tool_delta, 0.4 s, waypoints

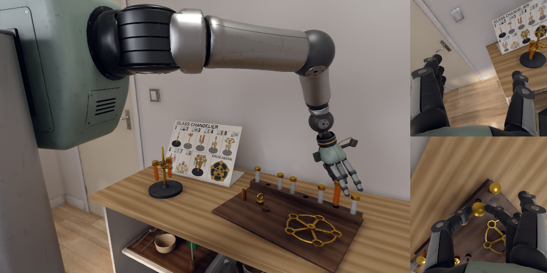R 463 395 797, 35 94 0, 10 -3 -99, 22, tips 0 -21 145, 23 78 145, 0 19 146, -23 78 145. L -612 127 1000, 49 38 79, 65 44 -62, 126, tips 0 76 145, 23 -74 147, 0 -74 147, -23 -74 147. Base. Camera 1345, -1 26 96, 100 3 0

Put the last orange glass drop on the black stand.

R502489411506501485485t500509496m500486495r500500500 L500500499 B500500500
